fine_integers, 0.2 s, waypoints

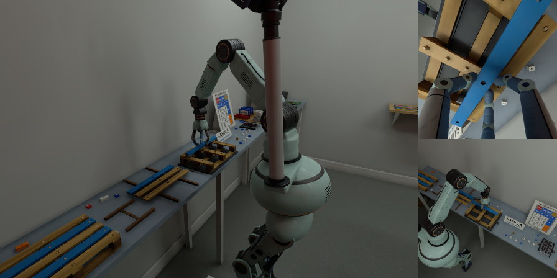R 456 -110 889, -3 1 -100, 100 2 -3, 30, tips 0 -29 147, 16 13 144, -16 13 144. Base. Camera -295 965 1433, 51 -78 -37, -84 -54 -2
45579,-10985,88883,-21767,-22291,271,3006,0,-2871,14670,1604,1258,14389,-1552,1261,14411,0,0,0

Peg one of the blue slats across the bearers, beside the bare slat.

45709,-11623,88758,-21808,-22337,308,1506,0,-1825,14335,1332,749,14209,-1339,585,14210,-2,-10,-1
